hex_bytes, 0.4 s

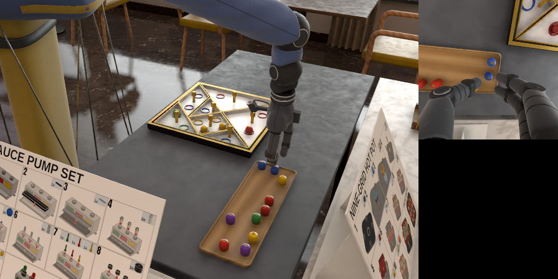R 201 664 983, 3 99 10, 39 -10 91, 27, tips 0 -25 177, 15 24 178, -15 24 178. Base. Camera 737, 1 53 85, 100 -2 0

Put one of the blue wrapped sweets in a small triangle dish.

7F87E988C800800800D32800800800800800800800800800800800800
